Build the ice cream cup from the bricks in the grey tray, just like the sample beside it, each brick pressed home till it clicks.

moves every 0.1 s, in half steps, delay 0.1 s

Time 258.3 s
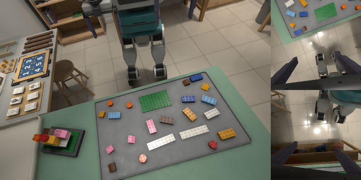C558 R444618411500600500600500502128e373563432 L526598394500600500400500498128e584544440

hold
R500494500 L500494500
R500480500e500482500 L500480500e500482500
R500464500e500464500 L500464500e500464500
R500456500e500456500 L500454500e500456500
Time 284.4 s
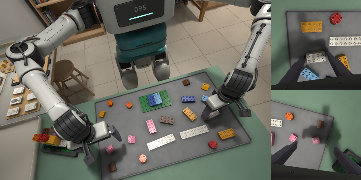C558 R444651276499600500406499467128e396573332 L565670311500600500407500463079e600578373

hold
hold
L500500500500500500460
L500500500500500500460
L500500500500500500460
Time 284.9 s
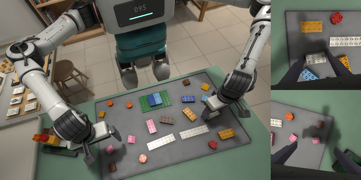C558 R444651276499600500406499467128e396573332 L565671311500600500407500463079e600578373

L500500500500500500460
L500500500500500500490
L500500500500500500490
L498484501500502500490
L497456502500504500500
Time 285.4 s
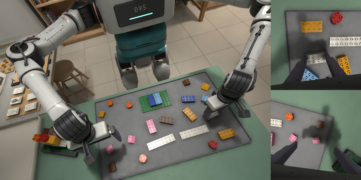C558 R444651276499600500406499467128e396573332 L565671311500600500407500463062e600578373

L477444509500518500500
L447454519500540500500e493474497
L426470526500556500500e484480487
L418484529502562499500e479486483
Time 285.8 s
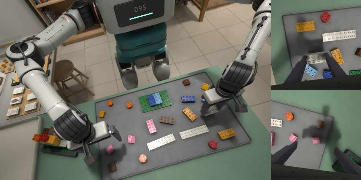C558 R444651276499600500406499467128e396573332 L559661313500600499403499478062e600573374

L417494530500562500500e473492478
L417496530500562500500e469494475
L417496530501564502500
L415496531501564502500
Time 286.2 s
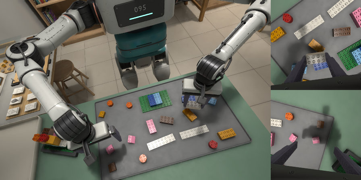C558 R444651276499600500406499467128e396573332 L541659320500600499403500525062e594571369

L417498530500564500500
L415498529500564500500
L417498530501562502500e449494472
L417498530501562502500e448496473
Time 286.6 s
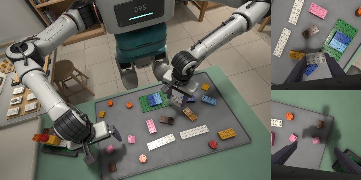C558 R444651276499600500406499467128e396573332 L523658326500600500427500568062e585572363

L420498528498560501500e446504474
L426500526498556501500e448506477
L443508522500544500500e457504483
L463516513501528502500e470510489
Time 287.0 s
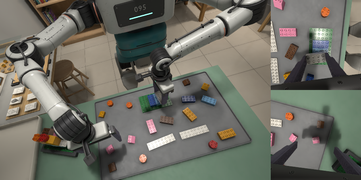C558 R444651276499600500406499467128e396573332 L505658332500600500464500593062e574571357

R500500500 L482516505501514502500e487510495
L494508502e496506498
Le500500500
hold
